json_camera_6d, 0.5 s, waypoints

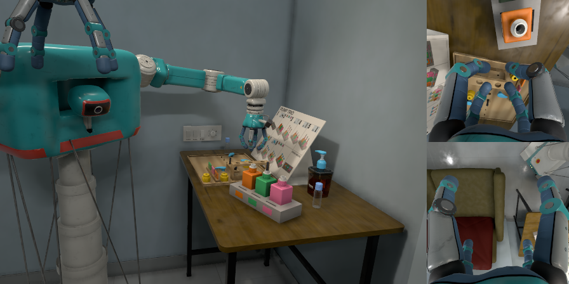R -192 -105 396, -3 97 26, 54 -20 82, 126, tips 0 -73 123, 72 0 123, 0 72 123, -72 0 123. L 147 16 1125, -2 96 27, -32 25 -91, 33, tips 0 23 124, 23 0 123, 0 -23 123, -23 0 123. Base. Camera 1222, 3 -97 -26
{"right": {"position": [-0.192, -0.105, 0.396], "rotation": [-0.844, -0.165, 0.511, 0.536, -0.199, 0.821], "gripper": 0.126, "thumb": [0.000, -0.073, 0.123], "index": [0.072, 0.000, 0.123], "middle": [0.000, 0.072, 0.123], "ring": [-0.072, 0.000, 0.123]}, "left": {"position": [0.147, 0.016, 1.125], "rotation": [0.948, 0.108, -0.300, -0.318, 0.249, -0.915], "gripper": 0.033, "thumb": [0.000, 0.023, 0.124], "index": [0.023, 0.000, 0.123], "middle": [0.000, -0.023, 0.123], "ring": [-0.023, 0.000, 0.123]}, "base": [0.000, 0.000, 0.000]}

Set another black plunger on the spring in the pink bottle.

{"right": {"position": [-0.193, -0.105, 0.396], "rotation": [-0.844, -0.164, 0.511, 0.536, -0.199, 0.821], "gripper": 0.126, "thumb": [0.000, -0.073, 0.123], "index": [0.072, 0.000, 0.123], "middle": [0.000, 0.072, 0.123], "ring": [-0.072, 0.000, 0.123]}, "left": {"position": [0.093, 0.011, 1.318], "rotation": [0.948, 0.113, -0.299, -0.318, 0.240, -0.917], "gripper": 0.033, "thumb": [0.000, 0.023, 0.123], "index": [0.023, 0.000, 0.123], "middle": [0.000, -0.023, 0.123], "ring": [-0.024, 0.000, 0.123]}, "base": [0.000, 0.000, 0.000]}
